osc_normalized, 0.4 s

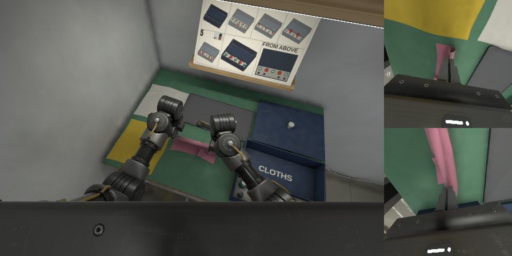R 435 -102 91, 0 0 -100, 94 -34 0, 2. L 503 77 91, 0 0 -100, 94 -34 0, 2. Base. Head 0 60. Camera 117 0 818, 50 0 -87, 0 -100 0

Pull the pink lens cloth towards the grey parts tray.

[-0.166, 0.058, 0.104, 0.000, 0.000, 0.000, 1.00, -0.169, 0.060, 0.109, 0.000, 0.000, 0.000, 0.90, 0.000, 0.000, 0.000, 0.000, 0.000]
